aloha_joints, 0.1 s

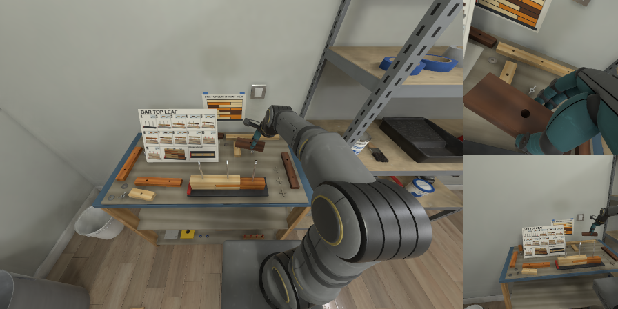R joints -17 0 -13 107 5 41 25, 493 69 274, -6 34 -94, 94 -29 -16, 35, tips 13 15 105, 18 62 106, 4 63 105. Torso joints 590. Base. Head 0 47. Camera 19 159 712, 68 0 -73, 0 -100 0
[-0.299, -0.003, -0.231, 1.875, 0.095, 0.713, 0.439, 0.44, 0.013, 0.015, 0.105, 0.018, 0.062, 0.106, 0.004, 0.063, 0.105, 0.590, 0.000, 0.000, 0.000, 0.000, 0.819]

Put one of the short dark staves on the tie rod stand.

[-0.233, -0.027, -0.307, 1.908, 0.359, 0.790, -0.090, 0.25, 0.015, 0.038, 0.099, 0.018, 0.048, 0.102, 0.004, 0.054, 0.102, 0.590, 0.000, 0.000, 0.000, 0.000, 0.819]
